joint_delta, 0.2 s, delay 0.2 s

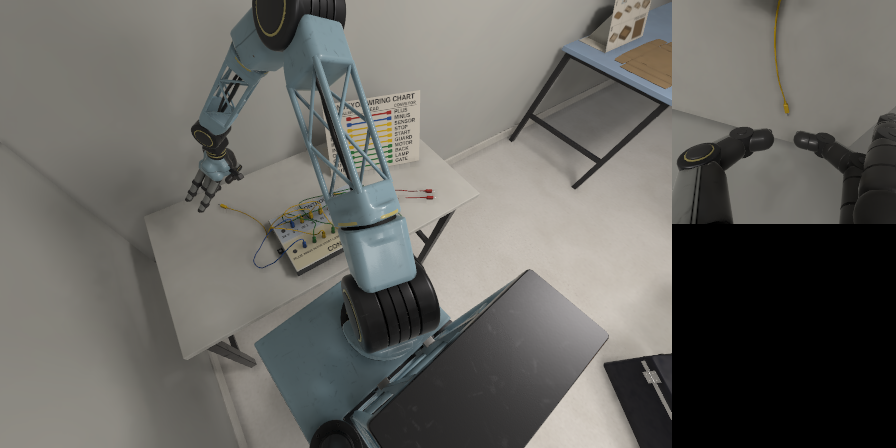R joints 19 50 31 102 -38 26 -72, 784 84 163, 19 13 -97, -28 96 7, 23, tips 0 -25 158, 30 122 159, 0 22 161, -30 122 159. Torso joints 634. Base. Head -37 58. Camera -5 162 971, 43 -32 -85, -60 -80 0

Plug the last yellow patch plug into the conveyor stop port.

R503605507458423386400499t500500500i500504496m500500500r500503497 B500500500
